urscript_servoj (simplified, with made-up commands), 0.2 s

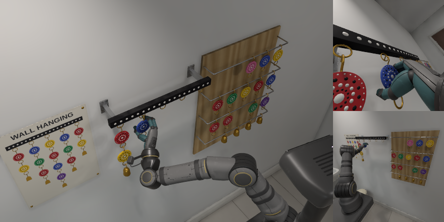R joints -28 33 22 83 53 -92 -8, 579 252 1269, 100 1 -1, 2 -77 63, 36, tips 14 13 104, 17 64 105, 3 59 105. Torso joints 564. Base. Camera -203 653 2167, 60 -40 -69, -55 -84 1
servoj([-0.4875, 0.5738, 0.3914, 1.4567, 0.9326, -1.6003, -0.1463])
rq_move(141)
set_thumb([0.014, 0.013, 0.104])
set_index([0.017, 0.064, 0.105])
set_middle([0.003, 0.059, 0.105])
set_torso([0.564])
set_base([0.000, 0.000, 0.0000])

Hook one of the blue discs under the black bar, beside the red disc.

servoj([-0.4881, 0.5932, 0.3871, 1.4557, 0.9251, -1.6055, -0.1293])
rq_move(189)
set_thumb([0.015, 0.017, 0.104])
set_index([0.018, 0.061, 0.105])
set_middle([0.003, 0.058, 0.105])
